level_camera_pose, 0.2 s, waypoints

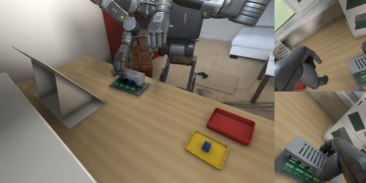R -82 343 629, 0 100 0, -54 0 -84, 46, tips 17 17 125, 20 78 125, 4 78 125, -13 77 121, -27 74 110. L 53 211 550, 0 100 0, 42 0 91, 24, tips 15 -19 124, 15 -73 125, 6 -43 75, -10 -40 66, -22 -39 60. Camera 430, -5 60 80, 100 8 0
R479586407500600500446500416046t500500500i500500500m500500500r500500500l500500500 L513553388500600500542500591024t500500500i500500500m500500500r500500500l500500500

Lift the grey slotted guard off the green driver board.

R474580414500600500446500416031t500536489i500479496m501489497r501494499 L513553388500600500541500591024m500501500l501500499
